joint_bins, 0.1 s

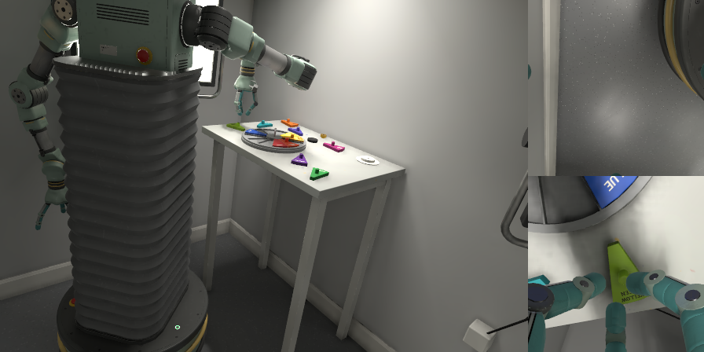R joints 62 46 -67 112 -149 123 101, 450 -237 939, 0 0 -100, -12 99 0, 21, tips 0 -19 147, 16 9 147, -16 9 146. L joints 7 42 -90 58 -164 20 -25, 106 388 455, 0 0 -100, 0 -100 0, 142, tips 0 82 147, 71 -41 147, -71 -41 147. Torso joints 432. Base. Camera -1027 -555 1288, 92 12 -38, 18 -97 13

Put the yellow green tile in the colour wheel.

129 129 123 128 133 119 133 37 128 128 128 128 128 128 128 128 128 128 128 128 128 128 128 128 255 128 128 128 128 128 128 128 128 128 128 128 128 128
